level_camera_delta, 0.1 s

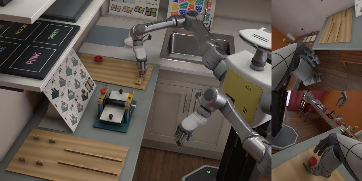R 106 1165 1775, 1 100 0, 25 0 -97, 42, tips 14 22 134, 26 80 135, 7 80 136, -11 44 71. L 272 1052 1062, 0 100 1, 84 0 54, 30, tips 15 -28 134, 25 -74 135, 7 -73 135, -11 -74 131. Base. Camera 1235, 4 60 80, 100 -6 0

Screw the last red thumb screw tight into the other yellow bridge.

R499516500500500500501t499500500r500500500 L500500500500500500499t500500500i499499500m500501500r500500500
